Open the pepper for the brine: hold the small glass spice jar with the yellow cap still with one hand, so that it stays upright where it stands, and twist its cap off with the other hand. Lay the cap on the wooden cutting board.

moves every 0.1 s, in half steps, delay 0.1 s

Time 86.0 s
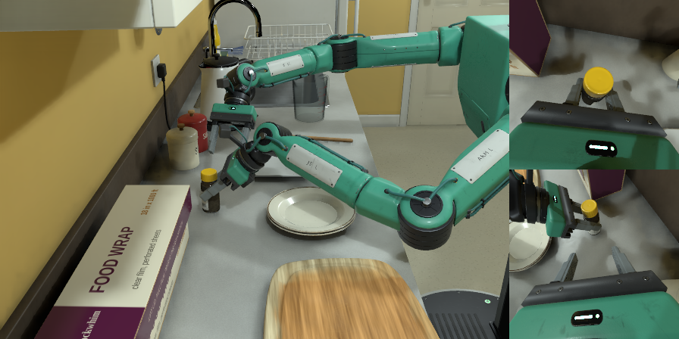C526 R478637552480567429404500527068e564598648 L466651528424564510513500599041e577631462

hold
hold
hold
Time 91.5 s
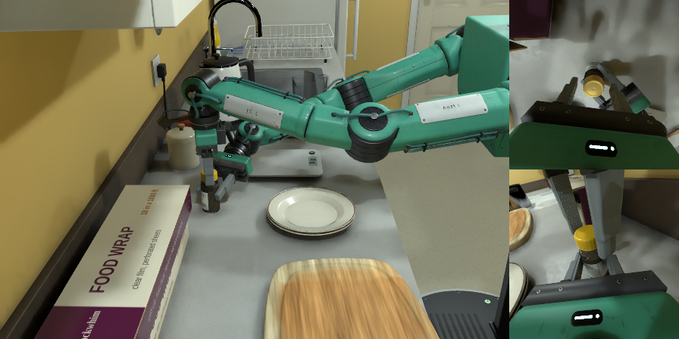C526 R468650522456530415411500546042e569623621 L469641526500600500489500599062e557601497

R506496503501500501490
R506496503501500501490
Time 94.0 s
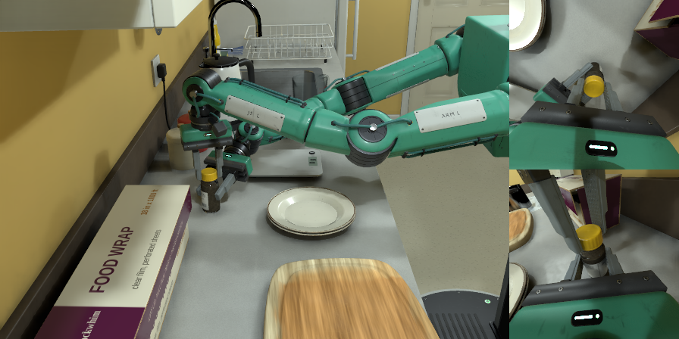C526 R468650522456530415411501546042e569623621 L469640526499600500410499456038e557605499

L504498501500392497500
L504498501500392497500
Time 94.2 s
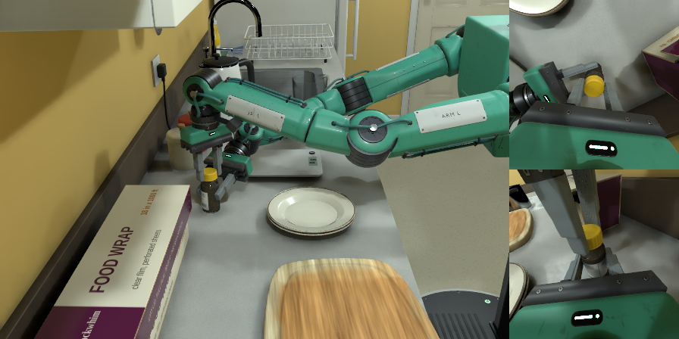C526 R468650522456530415411501546042e569623621 L469640526499600500435499424038e557606500

L506498503500394497500
L506498503501394496500
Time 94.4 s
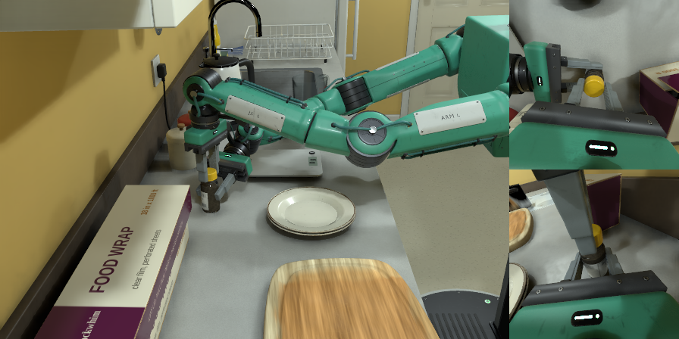C526 R468650522456530415411501546042e569623621 L469640526499600500471499404038e557607501

R506496503 L503498503501394496500
L503498503503392497500
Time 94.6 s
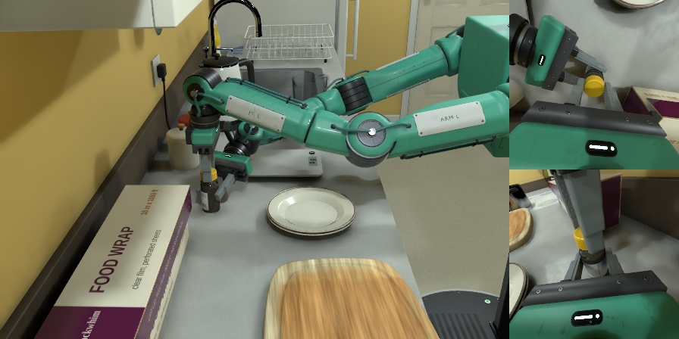C526 R468650522456530415411501546042e569623621 L469640526499600499511499401038e557607502

L504498501501392499500
L504498501501394499500e499494513
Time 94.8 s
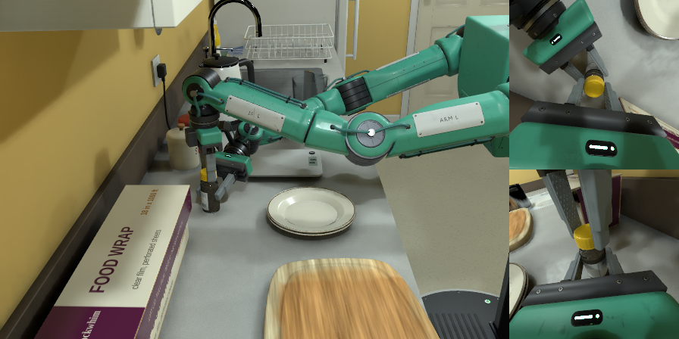C526 R468650522456530415411501546042e569623621 L469640526499600500541500409038e557608503

L504498501501394499500
L504498501501392499500
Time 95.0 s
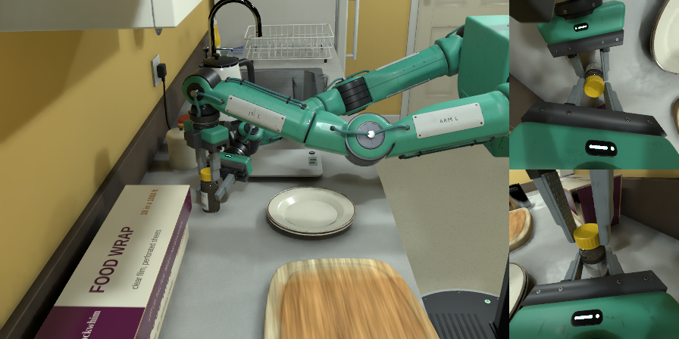C526 R468650522456530415411500546042e569623621 L469640526499600500580500440038e557608504

L504498501501392499500
L504498501501392499500
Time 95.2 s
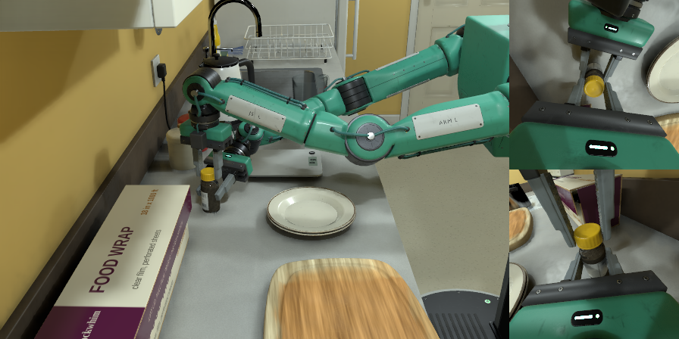C526 R468650522456530415411500546042e569623621 L469640526499600500597501477038e557609505

L504498501501392499500
L504496501501408499500
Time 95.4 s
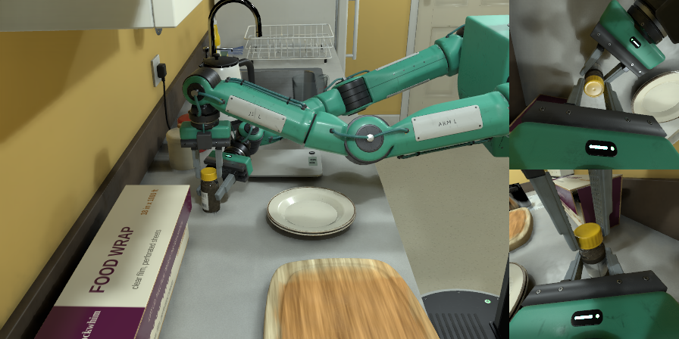C526 R468650522456530415411500546042e569623621 L469640526500600500598501518038e557610507

L504492501501438499500
L504492501500466500500
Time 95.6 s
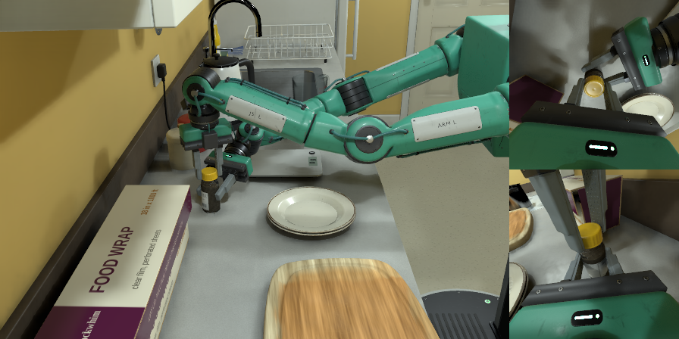C526 R468649522456529415411500546042e569623621 L469639526500600501591500542038e557610508

hold
hold
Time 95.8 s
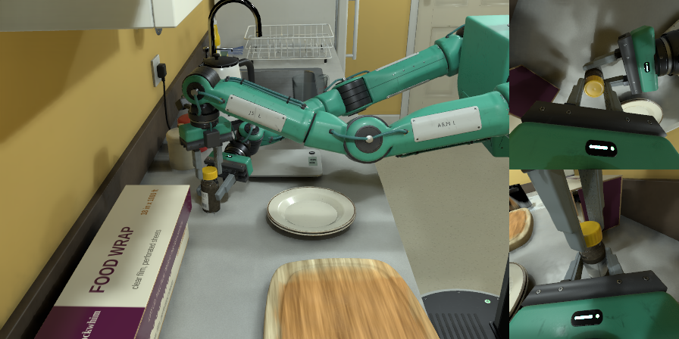C526 R468649522456529415411500546042e569623621 L469639526500600500588500547038e557610508

L503496503500500500500
hold
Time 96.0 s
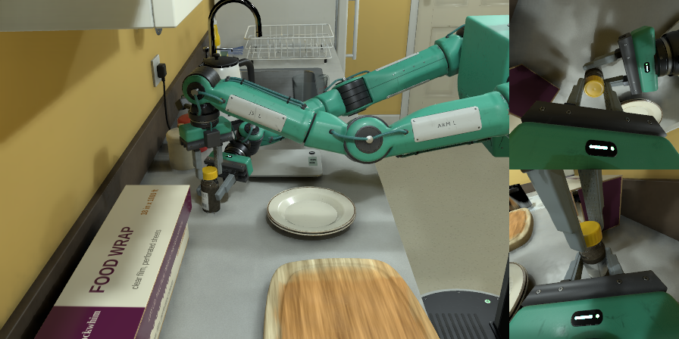C526 R468650522456529415411500546042e569623621 L469639526500600500588500548038e557609508

hold
L506490503
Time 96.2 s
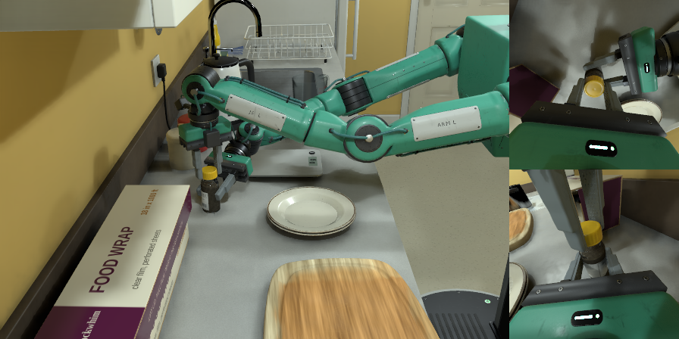C526 R468650522456529415411500546042e569623621 L469639526500600500588500548038e557609508

L507484501
L507472498e494476500
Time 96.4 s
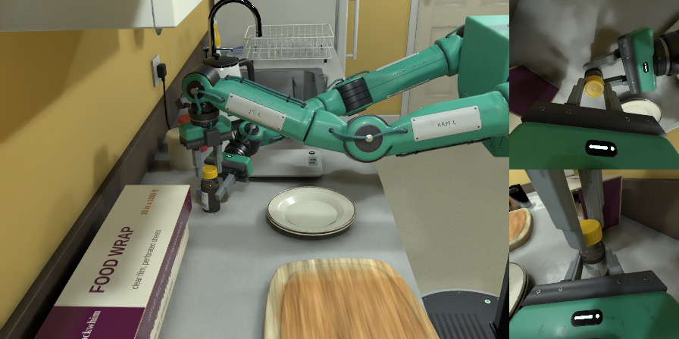C526 R468650522456529415411500546042e569623621 L469637526500600500588500547038e557609508

L508466494500502500500e494472494
L518466481500506500500
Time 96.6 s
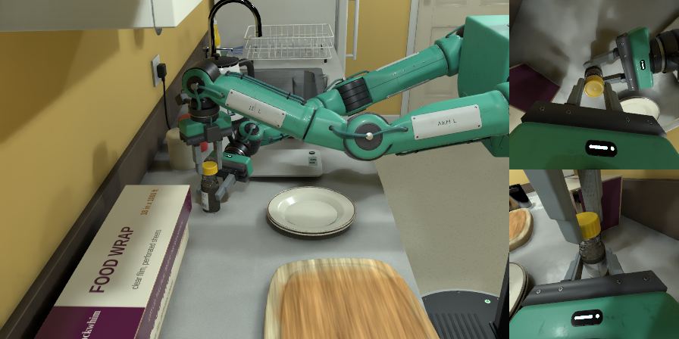C526 R468650522456529415411500546042e569623621 L469634526500600500588500547038e557607506

L530474462500512500500
L542484441500518500500e513518416
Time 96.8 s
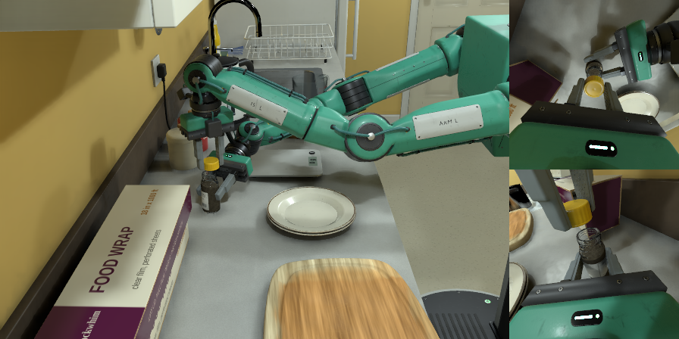C526 R468650522456529415411500546042e569623621 L472631522500600500590500543038e557610502

L553492424500524500500e523508373
L563500413500528500500e536506363
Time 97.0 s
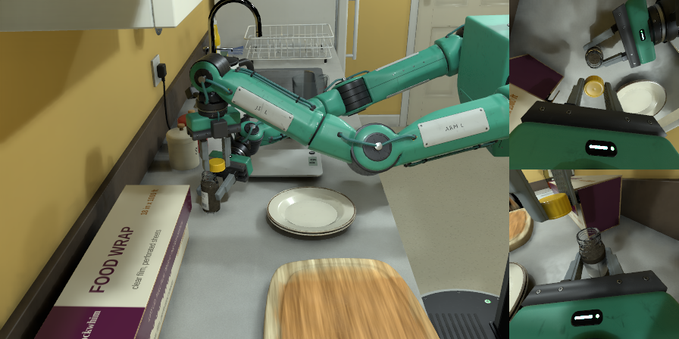C526 R468650522456529415411500546042e569623621 L476630516499600500593501537038e558611496

L567504412501530499500e543506376
L567504412500530497500e545502391
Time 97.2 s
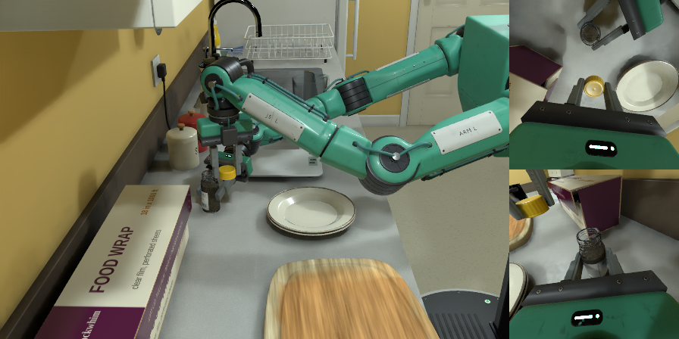C526 R468650522456529415411500546042e569623622 L484631503499600500597501524038e565613473

L566504413500528497500e552498398
L563504413501528499500e561482395
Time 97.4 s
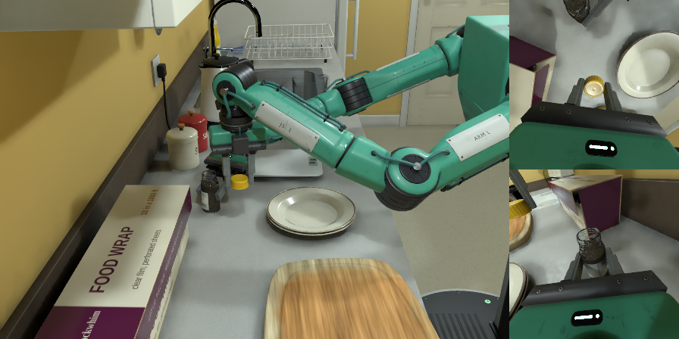C526 R468650522456529415411500546042e569623622 L491632494500600500599500513038e571613461

L563506411500528500500e565468396
L564510412500528500500e571462402
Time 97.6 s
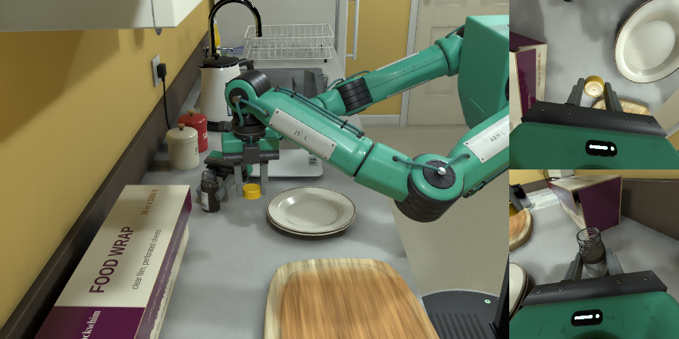C526 R468650522456529415411500546042e569623622 L496633486500600500600500505038e574611455

L563516413501528499500e575460412
L563520413501528499500e574468424
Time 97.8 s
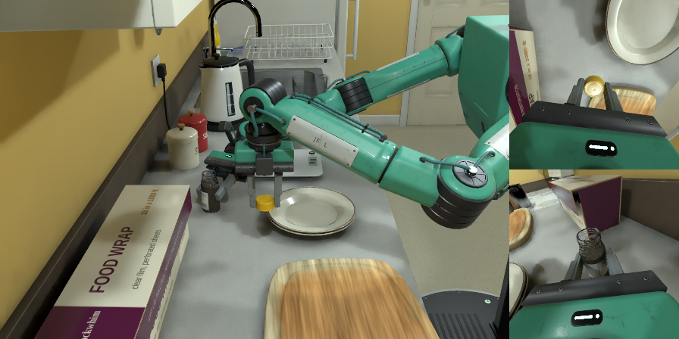C526 R468650522456529415411500546042e569623622 L504635474500600500600500491038e587605438

L561520415500528500500e573484437
L561520415500528500500
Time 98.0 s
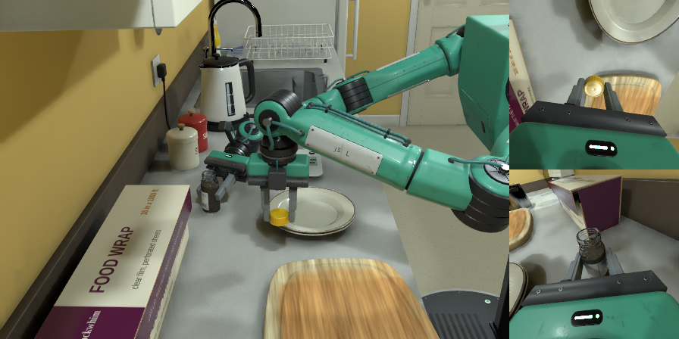C526 R468650522456529415411500546042e569623621 L509637466500600500599500483038e592603434

L561520415500528500500
L559522418500526500500
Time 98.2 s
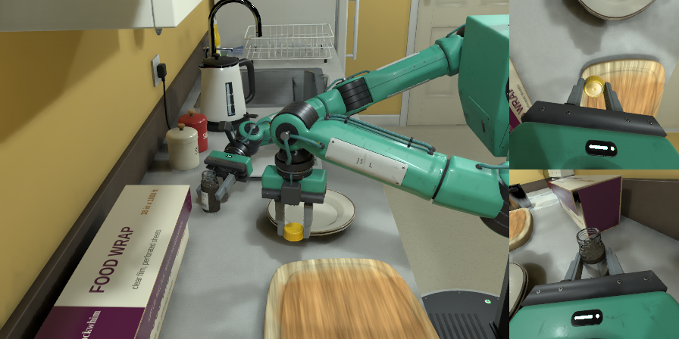C526 R468650522456529415411500546042e569623621 L515639457500600500596500472038e600603427

L552524428500524500500
L541530445499518499500
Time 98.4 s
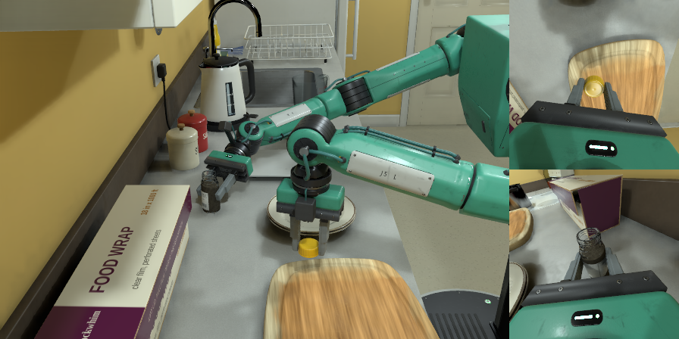C526 R468650522456529415411500546042e569623621 L523643446500600500592500461038e612602420

L529538464499512499500
L515542481500506500500
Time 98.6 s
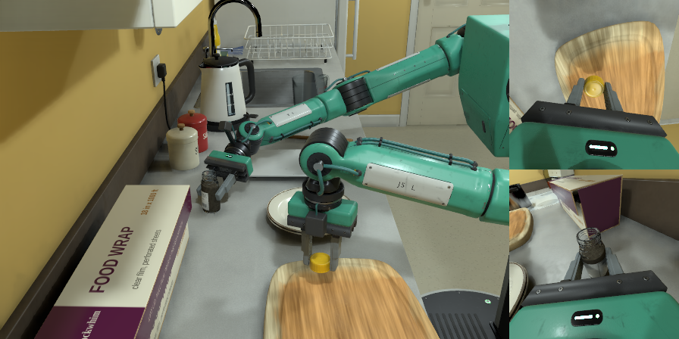C526 R468650522456529415411500546042e570623621 L526648441500600500590500456038e616602419

L507542493500502500500
L503536500
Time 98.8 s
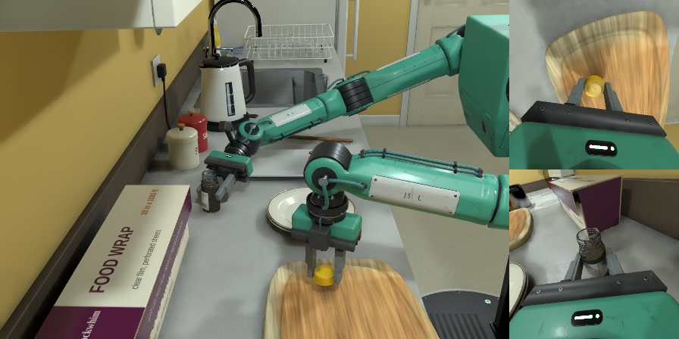C526 R468650522456529415411500546042e570623621 L526653440500600500590500455038e617603418

L501526501
L503512503
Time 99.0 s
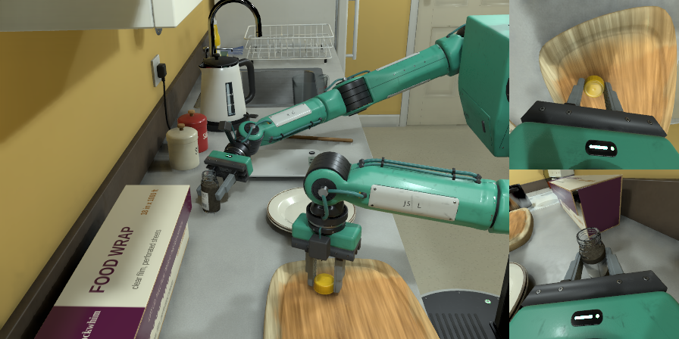C526 R468650522456529415411500546042e569623621 L526656440501600500590500456038e618604418

L503504503
hold
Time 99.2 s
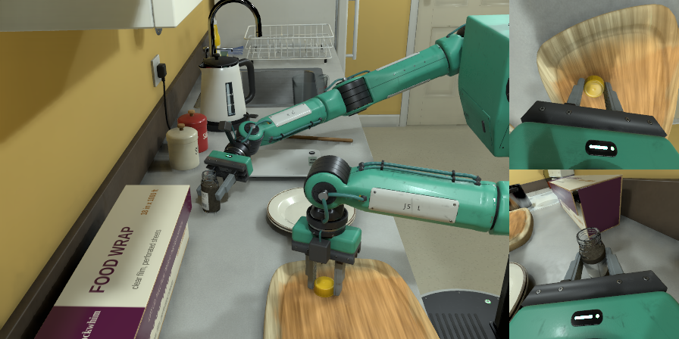C526 R468650522456529415411500546042e569623621 L526656440500600500590500456038e618604418

hold
L501498501500500500500
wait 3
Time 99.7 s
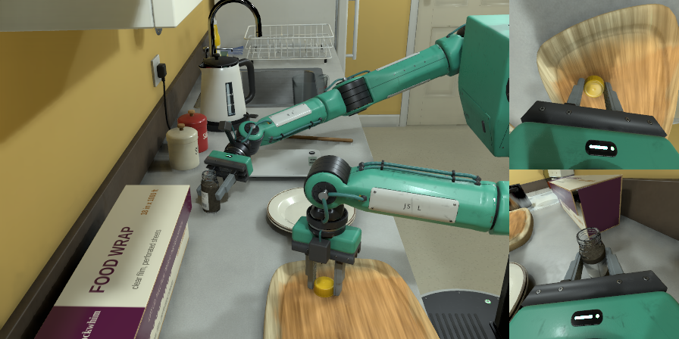C526 R468650522456529415411500546042e569623621 L526656440500600500590500455038e618604418

R504496501500500500526 L503498503500500500526
hold
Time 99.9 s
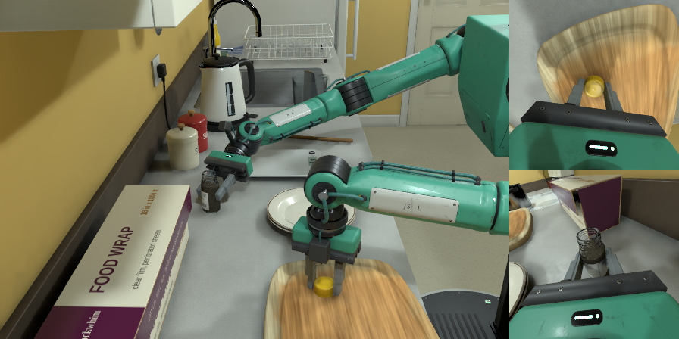C526 R468650522456529415411500546052e569623621 L526656440500600500590500455042e618604418

hold
hold
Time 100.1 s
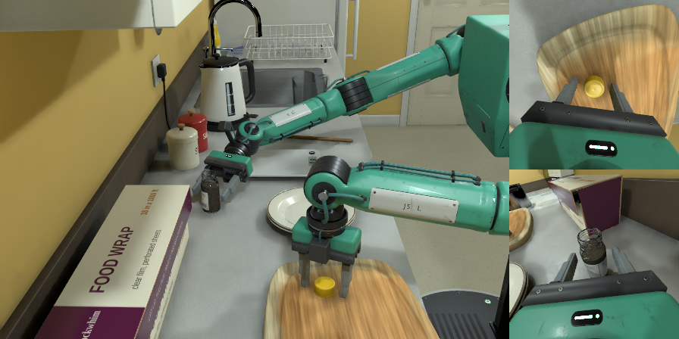C526 R468650522456530415411500546068e569623621 L526656440500600500590500455064e618604418

R504494507 L501492501
R507490513504500498500 L501484501
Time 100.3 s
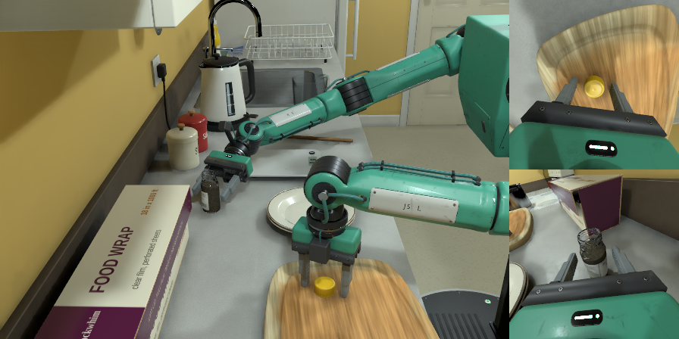C526 R468649522456530415411500546068e569623622 L526656440500600500590500455064e618604418

R510482521510500495500 L500472506500506503500
R518472533514500494500 L498456514499516504500
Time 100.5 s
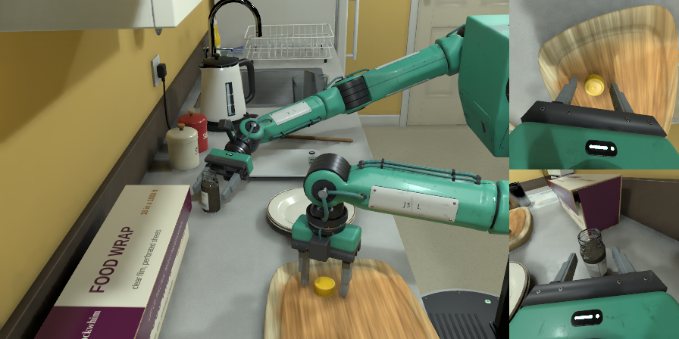C526 R469648524456533416411500546068e568621626 L526654440500600500589500454064e618603418

R522462543518500492500 L494448524499532507500
R523454552521500490500 L484450540499552510500
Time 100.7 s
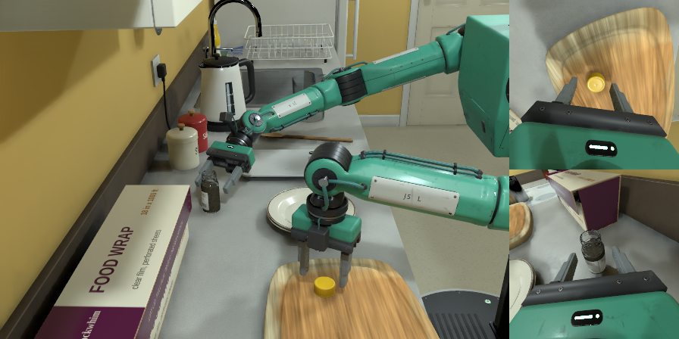C526 R471644528457540419411499546068e566614634 L525648443497600500583502444064e617603418

R521446556521498490500 L475458553496570513500
R520440560518496490500 L469464562493584516500
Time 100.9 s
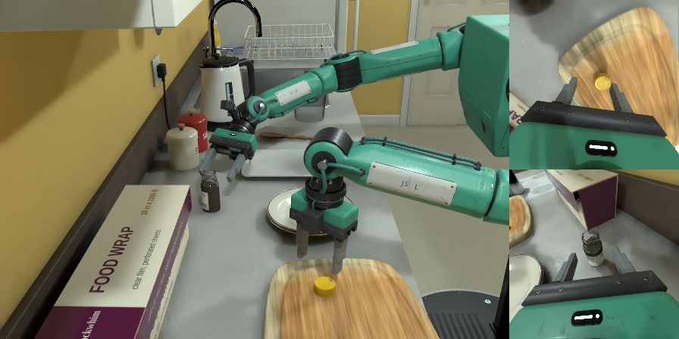C526 R474639534459548422411499546068e564606641 L522644448492600500565505425064e615602419

R519434562518496490500 L468468566491590519500
R521430562520494491500 L468472566488590519500e471498514
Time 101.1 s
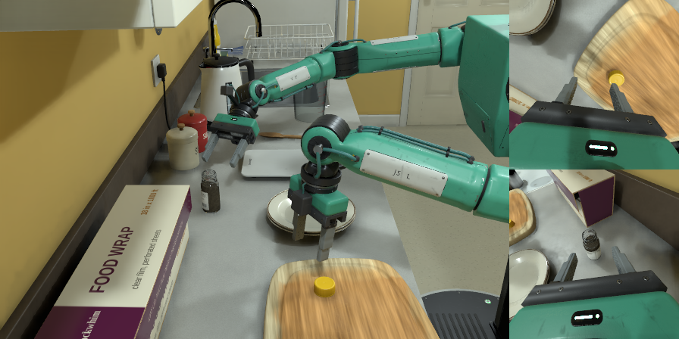C526 R475632541462554425410500545068e564598646 L518640455486599501536506407064e612603421

R521430562520494491500 L468474566485592519500
R520434560518496490500 L468474569482590519500
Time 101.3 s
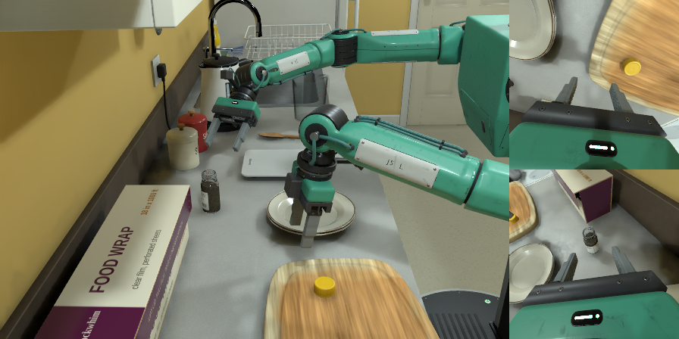C526 R478625547466561429410499543068e564591651 L515638462479598502501502400064e609602422

R518440553517496491500 L466478567479590519500
R514452541511496494500 L466482567475588520500
